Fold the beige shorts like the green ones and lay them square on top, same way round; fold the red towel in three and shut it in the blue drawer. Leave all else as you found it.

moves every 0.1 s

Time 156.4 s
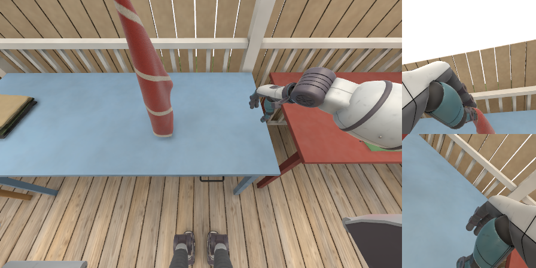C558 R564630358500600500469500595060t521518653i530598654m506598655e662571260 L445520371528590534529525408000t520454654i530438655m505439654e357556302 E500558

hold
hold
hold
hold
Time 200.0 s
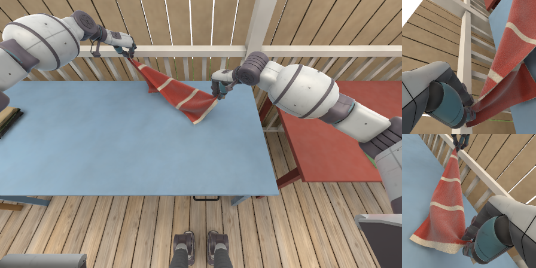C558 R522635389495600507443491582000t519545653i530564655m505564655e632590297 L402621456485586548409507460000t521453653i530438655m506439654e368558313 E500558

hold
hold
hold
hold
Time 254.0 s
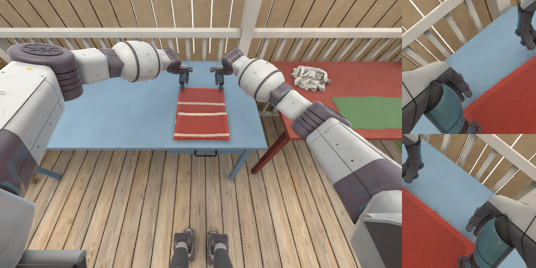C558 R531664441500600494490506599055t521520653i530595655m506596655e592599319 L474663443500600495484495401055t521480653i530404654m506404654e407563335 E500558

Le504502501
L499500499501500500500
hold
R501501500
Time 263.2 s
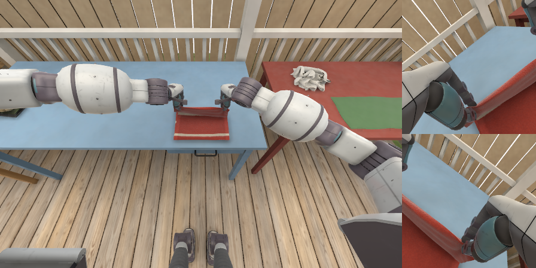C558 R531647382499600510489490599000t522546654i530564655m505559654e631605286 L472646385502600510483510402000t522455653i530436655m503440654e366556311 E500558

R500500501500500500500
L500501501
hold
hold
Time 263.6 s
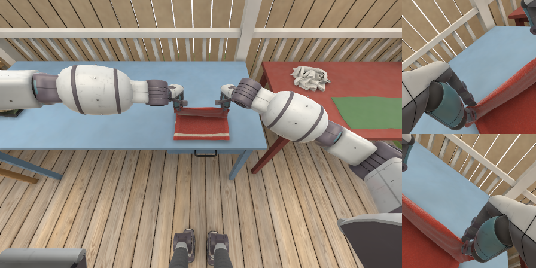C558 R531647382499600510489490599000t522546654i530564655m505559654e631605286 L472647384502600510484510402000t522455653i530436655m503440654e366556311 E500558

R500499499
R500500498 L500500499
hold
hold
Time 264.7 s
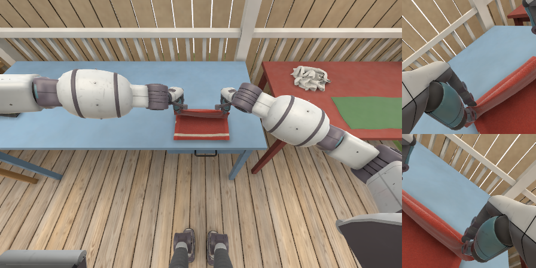C558 R531649377499599511489489599000t522546654i530564655m505559654e633606283 L472649380502599511483511402000t522455653i530436655m503440654e365559310 E500558

R500515472503499500500e510504481 L499516478502500499500e494512492
R500517473 L500518479503501500500e496512493
R501520475502499500500 L500520480e497513493
R501522477 L500522481502501500500e497515493
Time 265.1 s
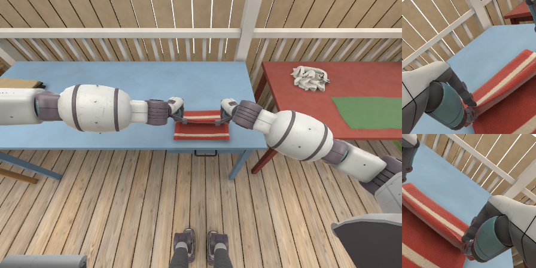C558 R531655366499599514488486598000t522546654i530564655m505559654e636608275 L472656372502599514483515403000t522455653i530436655m503440654e363564307 E500558

R500524477502500501500 L500522482502500499500
R500524479502500501500 L500521484
R500520484 L499517488501500500500
R500514490 L499512492
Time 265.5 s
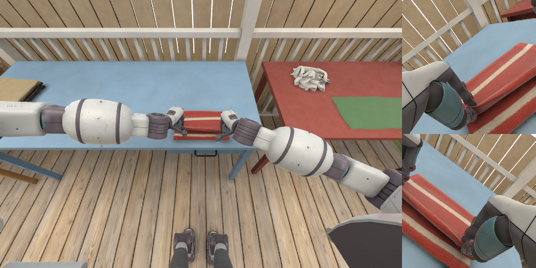C558 R531664358497599517487483598000t522546654i530564655m505559654e638611267 L472664365503599517482517403000t522455653i530436655m503440654e363570304 E500558

R500508495 L500508496
hold
hold
hold
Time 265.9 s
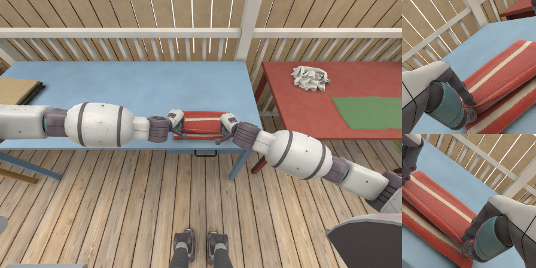C558 R531666356497599517487483598000t522546654i530564655m505559654e638612266 L472666364503599517482517403000t522455653i530436655m503440654e363572303 E500558

R503501495498500499500t504537483m502491494 L497501496499500500500t504463484m503510494
R505501491497500499500t502523490i499486494m501501498 L494501492497500500500t502477491i499512494m502501497
R505500492496500499500t500496498i500512500m500518501 L494501493495500501500t500504498i500487500m502481500e497491500
R504499495495500499500t499476500i500526500m500530501 L496499496495500501500t499523500i499476500m501467501
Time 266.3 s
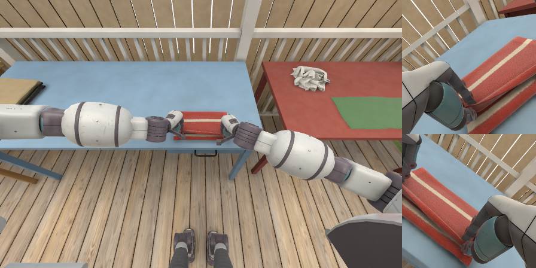C558 R532666354498599513487487598001t522547652i530570656m505568654e639612266 L471667362502599512482513402004t523454652i531429655m504431654e362571303 E500558

R503499498495500499500t499471500i500530498m501529501 L498499499495500501500t499528501i499474500m501468501
R501499498495500499500t499474501i500524499m501518500 L499499498495500501500t499525501i499476499m501479500
R500498498495500499500t500489500i500511499m500511500 L500497498495500501500t500510500i500488499m501492499
R500497498495499500500t500498500i500502500 L499497497495500501500t500502500i500496500
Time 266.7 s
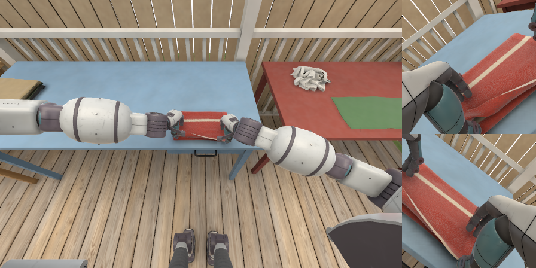C558 R532666352500600505487495599056t521519653i530597654m506594654e639610268 L470666361501600506482506402057t521481653i530403654m505404654e362568304 E500558

R500498497495499500500 L500498498495500501500t500499500
R501498498495500499500 L500498498495500501500m500501500
R500498498495500499500 L500497498495500501500
R500497498495500499500 L499498498495500501500
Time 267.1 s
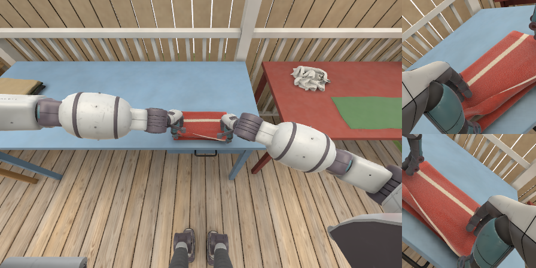C558 R533665351500600499486501599055t521520653i530596654m506596654e638609270 L470665359500600499482499402055t521480653i530404655m506404654e362565305 E500558

R500497498495500499500e500495509 L499497499495500501500
R500496498495500500500 L499496499496500501500
R501492500499500500500 L500491500e499491502
R501484502503500500500 L500484500502500500500e496490498
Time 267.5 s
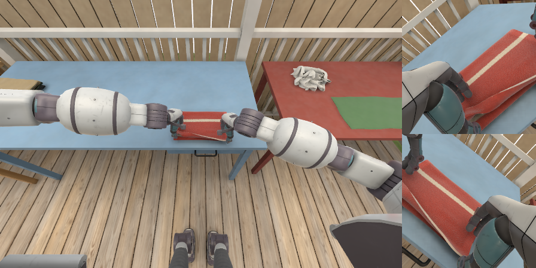C558 R533663350501600495486505599055t521520653i530596654m506596654e639607272 L470663359499600494482494402055t521480653i530404655m506405654e363563306 E500558

R502476502507500501500 L498473500506500499500e491488493
R504470500509500501500 L496467499508500498500e487489488
R505468497511500502500 L493465499507501498500e484487486
R506467496511500502500 L490465499505502499500
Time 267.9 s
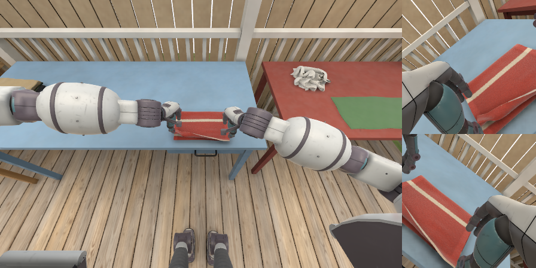C558 R534650351499600508486491599055t521520653i530596654m506596654e642604270 L468649360501600504481505402055t521480653i530404655m506405654e358558303 E500558

R510470491511500501500 L484468498504502500500
R511470489511500501500 L479469497504502499500
R510477487509500501500 L480476496503501499500
R508484489506500501500 L483484496502501500500
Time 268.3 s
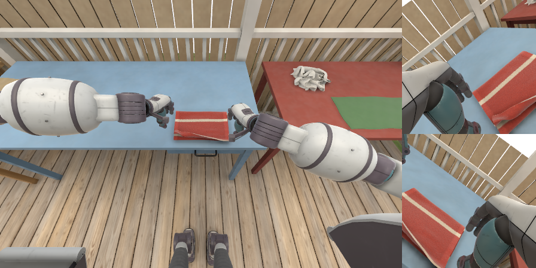C558 R538639347497597522487478597055t521520653i530596654m506596654e649599263 L460638358502600510479510403055t521480653i530404655m506405654e349552293 E500558

R505492494 L491492499501501500500e493492490
R502498499501500500500
hold
L500502500
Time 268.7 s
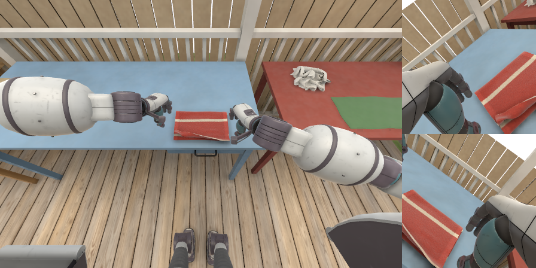C558 R539638346497597524487476596055t521520653i530596654m506596654e650597261 L459637358502599510478510403055t521480653i530404655m506405654e347550290 E500558

hold
hold
hold
R500500500 L499500500
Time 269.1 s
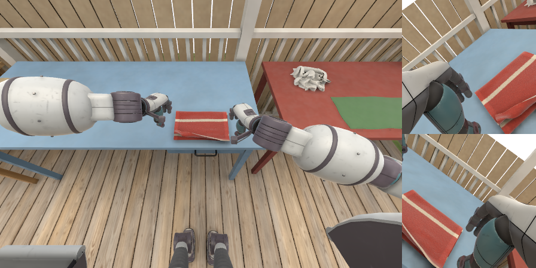C558 R539638346497597524487476596055t521520653i530596654m506596654e651598261 L459637358502599510478510403055t521480653i530404655m506405654e347550291 E500558

hold
hold
hold
R504499500 L507502499499500500500
R509499500500499500500 L515504499497500501500
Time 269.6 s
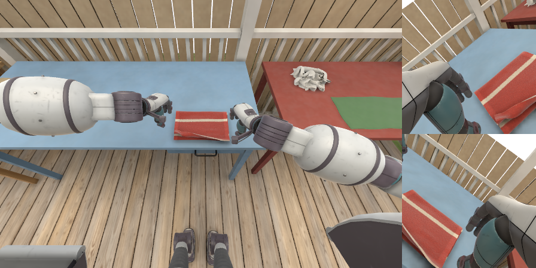C558 R540638347497597524487476596055t521520653i530596654m506596654e651597261 L460637358502600509478509403055t521480653i530404655m506405654e348550291 E500558

R515499501501498500500 L526508500495501501500
R520499502501497501500 L534512500494501502500e527504536
R523499502501497501500 L538516498493501502500e533505540
R524499501501497501500 L540517498492502502500
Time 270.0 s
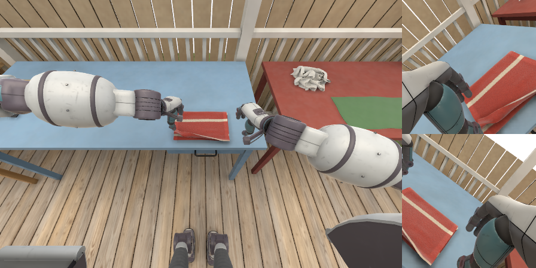C558 R548637347496597525483475595055t521520653i530596654m506596654e657589255 L473642357500600500477500403055t521480653i530404655m506405654e358552304 E500558

R523499501501497500500 L539519498491502502500
R523499501501497500500e516471485 L538521497492501502500
R522498501501497500500e515470485 L537523496493501502500e538512530
R522498501501497501500 L536524496493501502500e538512527
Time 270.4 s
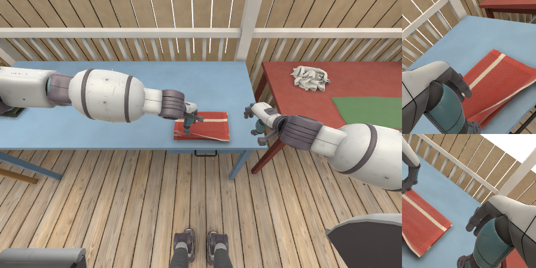C558 R557636347495596526479473594055t521520653i530596654m506596654e663578249 L489651355497599488475488404055t521480653i530404655m506405654e373557318 E500558

R518499501 L533524496494500501500e535513523
R513501501500499500500 L529526495494500501500
R506500501500499500500 L521521496496500501500
L514514498497500501500
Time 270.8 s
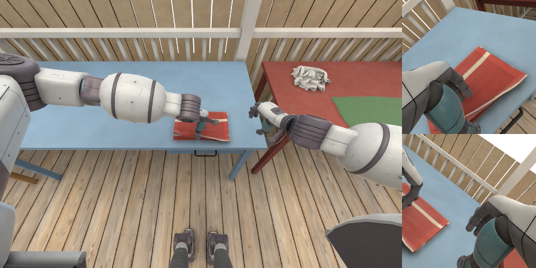C558 R562636347494596526477473594055t521520653i530596654m506596654e666572245 L500660353495598481476480405055t521480653i530404655m506405654e386562325 E500558

L506510495
R499500499 L502507493
L498505490
L495505487
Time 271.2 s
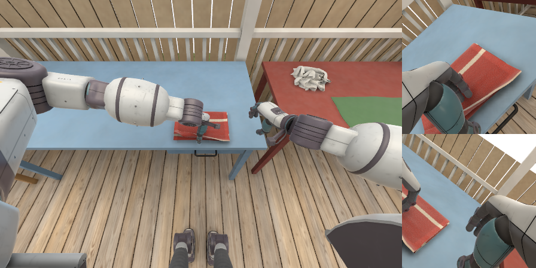C558 R561636347494596526477473594055t521520653i530596654m506596654e666572245 L500663350495598480476479405055t521480653i530404655m506405654e388565326 E500558

L489504486e489501493
L483502487e484498490
L479500491e481496488
L478501493e480496487
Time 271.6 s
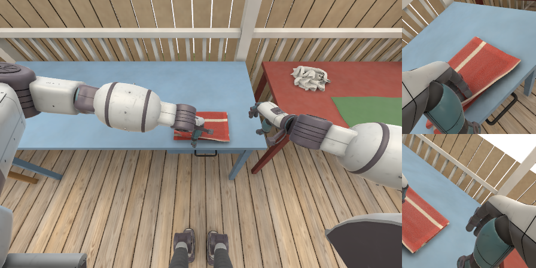C558 R562637347494596526477473594055t521520653i530596654m506596654e666572245 L493664345495598480476479405055t521480653i530404655m506405654e382565322 E500558

L478501495e480495487
L478500496e480495487
L477500497e480495487
L477500497e481495486
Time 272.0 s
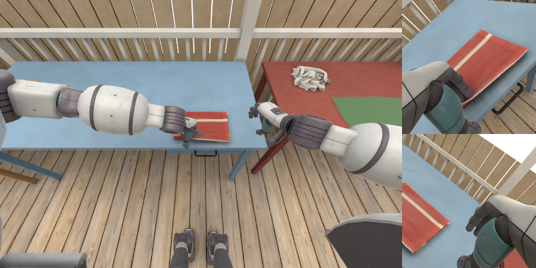C558 R561637347494596526477473594055t521520653i530596654m506596654e666572245 L484664343495598480476479405055t521480653i530404655m506405654e374563317 E500558

R500499500 L478500497e481494486
L478499498
L477501497
L478499499
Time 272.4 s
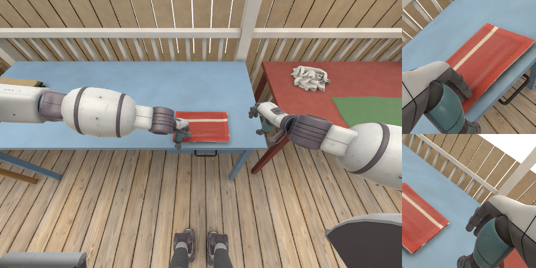C558 R562636347494596526477473594055t521520653i530596654m506596654e666572245 L475664343495598480476479405055t521480653i530404655m506405654e366561311 E500558

L478500498
L478500498e483493484
L477500497e483492484
L477500497e484493483
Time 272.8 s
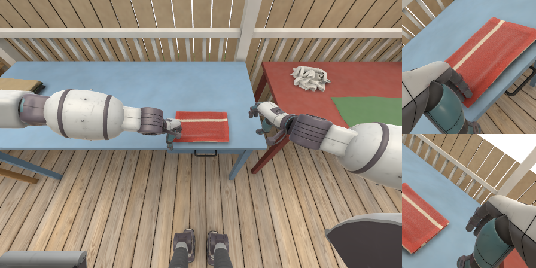C558 R562637347494596526477473594055t521520653i530596654m506596654e666572245 L466664342495598480475479405055t521480653i530404655m506405654e359559304 E500558

L478500495e484495483
L478498495e484494482
L479497494e484493482
L479495494
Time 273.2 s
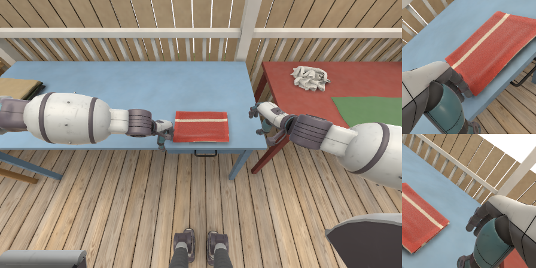C558 R562636347494596526477473594055t521520653i530596654m506596654e666572245 L457663339495598480476479405055t521480653i530404655m506405654e353557297 E500558

L481492494503500499500
L482490495505500498500
L484487496506500498500
L486486497505500499500
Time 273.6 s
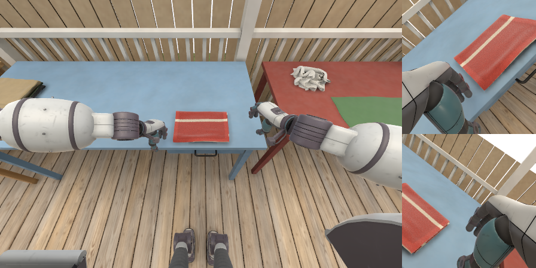C558 R562636347494596526477473594055t521520653i530596654m506596654e666572245 L450659338497599487475486404055t521480653i530404655m506405654e345555286 E500558

L491488497504500499500
L494491499
L497495500501500500500
hold
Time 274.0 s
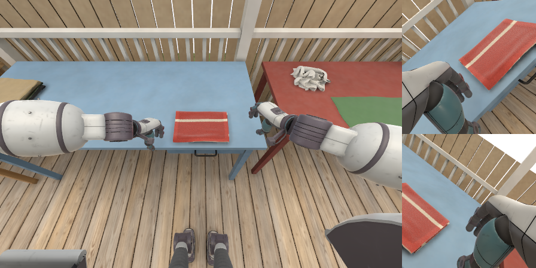C558 R562636347494596526477473594055t521520653i530596654m506596654e666572245 L447656338497599490475490404055t521480653i530404655m506405654e342553281 E500558

hold
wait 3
R500501501 L501501500
L501501501
hold
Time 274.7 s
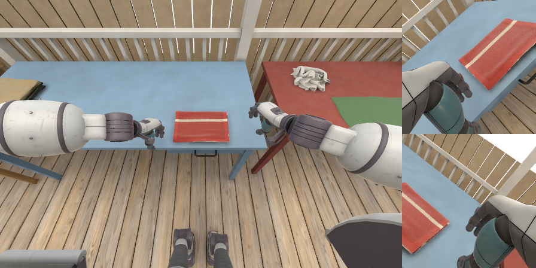C558 R562637347494596526477473594055t521520653i530596654m506596654e666572245 L448656338497599490475489404055t521480653i530404655m506405654e342553281 E500558

hold
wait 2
B494500500
B484500500
B471499501
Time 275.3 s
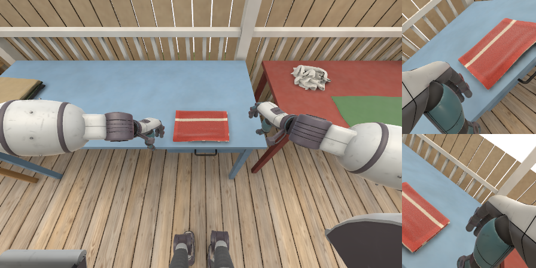C558 R562637347494596526477473594055t521520653i530596654m506596654e666572243 L448656337497599489475489404055t521480653i530404655m506405654e342553280 E500558

R500497495 B459499501
B449499501
B441499501
B436499502
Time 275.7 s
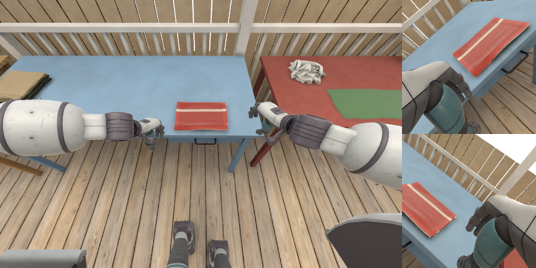C558 R562637347494596526477473594055t521520653i530596654m506596654e666572245 L448656338497599490475489404055t521480653i530404655m506405654e342553281 E500558

B432499502
B431498501
B431498501
B434498501
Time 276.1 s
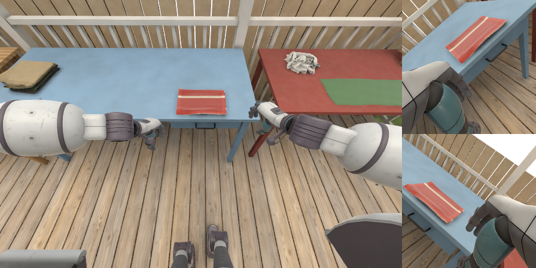C558 R562637347494596526477473594055t521520653i530596654m506596654e666572245 L448656338497599490475489404055t521480653i530404655m506405654e342553281 E500558

B440499502
B448499501
B457499501
B468500501
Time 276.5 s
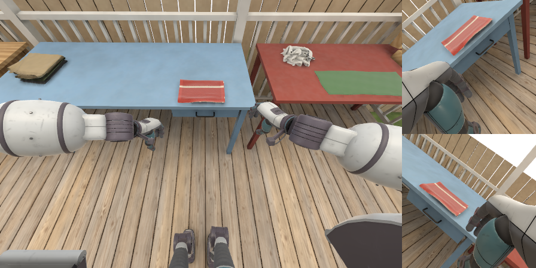C558 R562636348494596527477473593055t521520653i530596654m506596654e666572246 L448656338497599490475490404055t521480653i530404655m506405654e342554282 E500558

B479500501
hold
hold
hold
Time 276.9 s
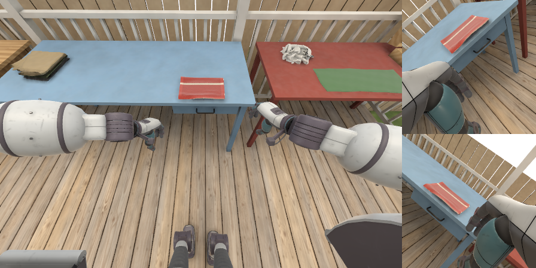C558 R562636348494596527477472593055t521520653i530596654m506596654e666572246 L448656338497599490475490404055t521480653i530404655m506405654e342554282 E500558

hold
hold
hold
hold
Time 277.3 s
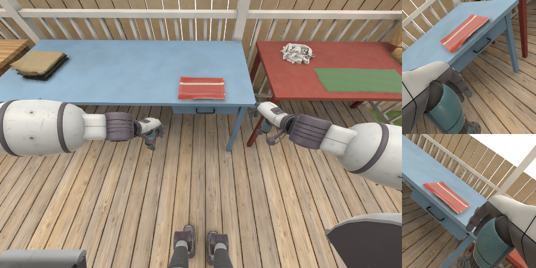C558 R562637347494596526477473594055t521520653i530596654m506596654e666572245 L448656338497599490475489404055t521480653i530404655m506405654e342553281 E500558

hold
hold
hold
hold
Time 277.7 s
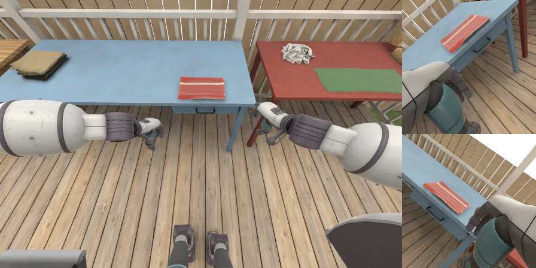C558 R562637347494596526477473594055t521520653i530596654m506596654e666572245 L448656338497599490475489404055t521480653i530404655m506405654e342553281 E500558

R500504499 L500504498e498511496
R500513498499500500500e499517497 L501513497499500500500e495533489
R500525497498500500500e499532495 L500524496498500500500e494554484
R500529498e499539494 L499529498e494562482
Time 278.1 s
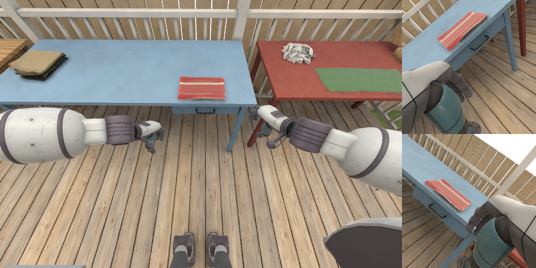C558 R561639343494597525477475594055t521520653i530596654m506596654e666575241 L448658334497599488475488404055t521480653i530404655m506405654e341562275 E500558

R500530500500500500500e498541494 L499530499e495561483
R500524501e498537495 L500524501e497553485
R501520500e499531497 L500519501e498543489
R501517501e499530497 L500517502e498540490
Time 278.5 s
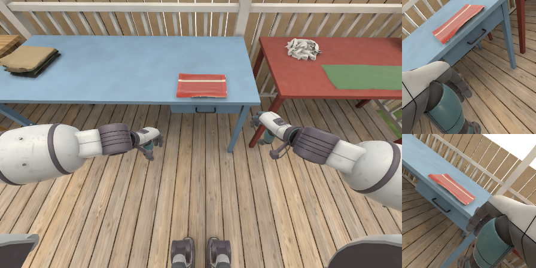C558 R561638336493597524477475594055t521520653i530596654m506596654e665579231 L448657326497599488475487404055t521480653i530404655m506405654e339573262 E500558

R500518501501500500500e498533495 L500519502501500500500e499542489
R500516502e497536494 L501517502e500543488
R500510502502500500500e497534494 L500510503502500500500e501541488
R500503502e496526494 L500503503e501531489
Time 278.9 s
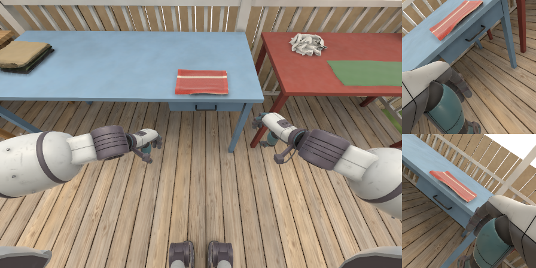C558 R561633331493596525477474594055t521520653i530596654m506596654e664580223 L447652321497599489475489404055t521480653i530404655m506405654e339578252 E500558

Re497514496 Le502515493
hold
hold
hold
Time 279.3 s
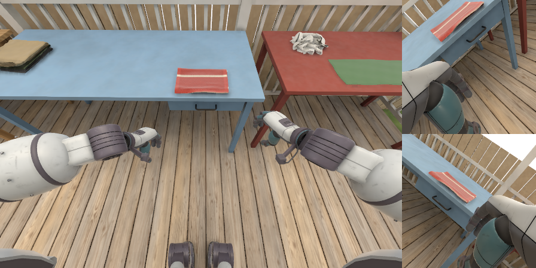C558 R561631331493596526477473594055t521520653i530596654m506596654e664582222 L447650321497599490475489404055t521480653i530404655m506405654e340580249 E500558

R497504501502501500500t500503500i500499500m500498500 L501498503
R494508503505501500500t500506500i500495500m500495500 L502494508501499499500
R489513505508501501500t500509500i500492500m500491500 L503489514503499499500
R486516508511502502500t500510500i500490500m500495500 L504486519503500499500
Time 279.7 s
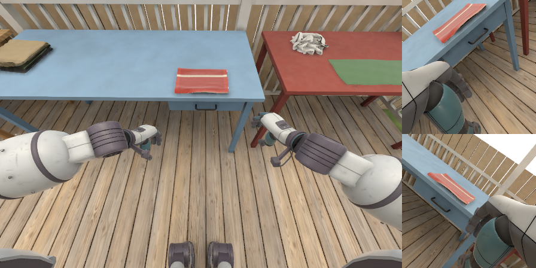C558 R559634332493594532478467592046t521525653i530592654m506591654e660589220 L448648325498600492476491403055t521480653i530404655m506405654e340581251 E500558

R482521511513503503500t500504500i500496500m500495500 L506482524504500499500
R478524514516503503500t500503500i500496500m500496500 L507480529504499499500
R475526518518503503500m500498500 L508479532505499499500
R473527520519503503500t501513497i500491498m500496498e439567469 L508479534506499499500
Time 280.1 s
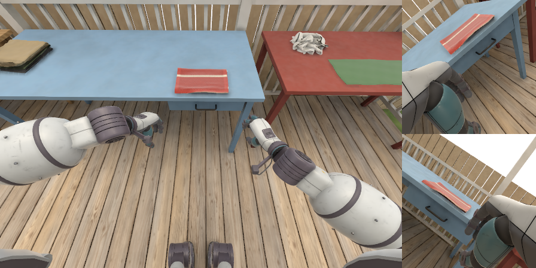C558 R550642339491585551483448584034t521530653i530585654m506586654e644613210 L451640336500600497476497403055t521480653i530404655m506405654e343583257 E500558

R472527521519504503500t500501500i500499500m500499500e437560474 L508481534506499499500
R472526522519504503500t500507498i500496499m500497499e442549483 L508482534505499499500
R473525523518503503500t499495501i500504501m500500501e447540492 L508483533505500499500
R473523524517502503500i500502501e446536496 L508485532505500499500
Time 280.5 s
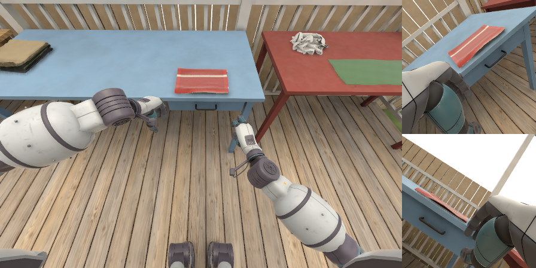C558 R539651349491569572490427568025t522537652i530581654m506583654e621634204 L455632350501600504477504403055t521480653i530404655m506405654e348585265 E500558

R473523524516503503500e440535496 L508486532505499499500
R473523524515503502500e450528509 L508488532504499499500
R472523527515503501500e463521524 L508488533504499499500
R470522532516503501500e471516540 L509489536503499499500
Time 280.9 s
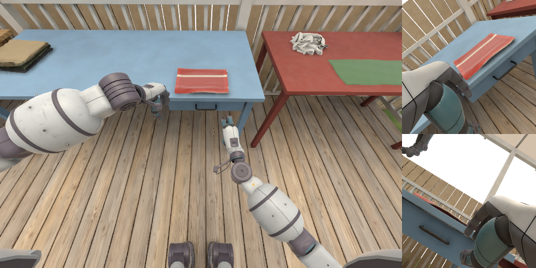C558 R528660360492552585494414551031t521533653i530584655m506584654e601646208 L458627364502599510478510403055t521480653i530404655m506405654e353588273 E500558

R468521536516503502500 L510488538504498499500
R467521537515502501500 L510489537e517503523
R469519535514502501500 L509491534503499500500e516502521
R473516531512502501500 L508492530503499499500e514502518
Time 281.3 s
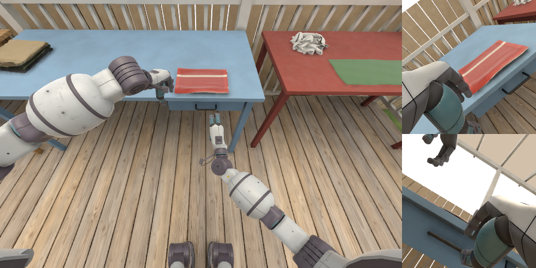C558 R515668375495531595498405531031t521533653i530584655m506584654e589650229 L462622379503599514480514403055t521480653i530404655m506405654e360589282 E500558

R479513526509502501500 L507495523503499499500
R484509519506501500500 L505496517
R489505513504501500500 L503496512502500500500
L501499506
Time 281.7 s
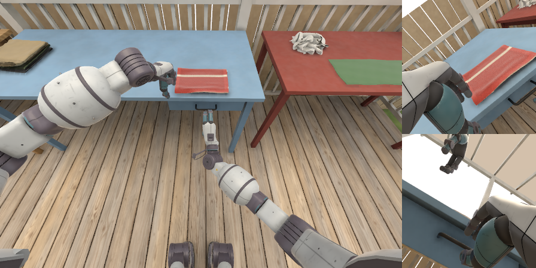C558 R508671384497520598499402520031t521532653i530584655m506584654e579651242 L464620387503599516481516403055t521480653i530404655m506405654e364590287 E500558

hold
hold
R500500500
R500500502
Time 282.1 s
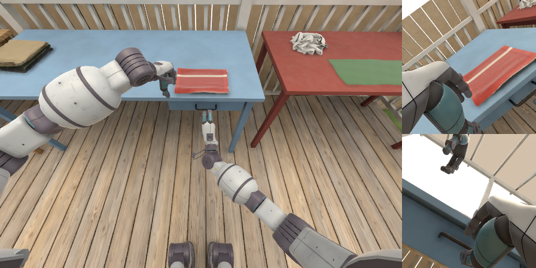C558 R508672385497520598499402520031t521532653i530584655m506584654e578651243 L464620388503599517481517403055t521480653i530404655m506405654e365590287 E500558

R500500504
R500500508
R500501512
R500501516
